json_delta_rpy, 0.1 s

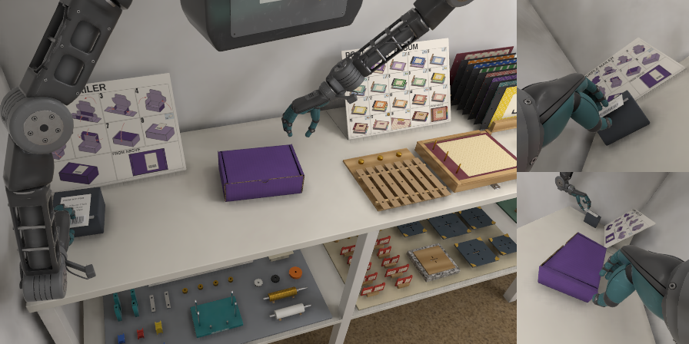R 131 -200 128, -3 18 -98, 35 92 16, 41, tips 15 19 124, 21 75 126, 4 75 125, -12 76 122. L 98 488 82, 70 -17 -69, -67 17 -72, 24, tips 15 -27 124, 23 -66 125, 6 -66 125, -10 -40 66. Base. Camera -752 426 908, 66 -36 -66, -46 -89 3

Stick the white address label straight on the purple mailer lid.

{"left": {"position": {"x": 0.6, "y": -0.2, "z": -0.1}, "grip": 0.24}}
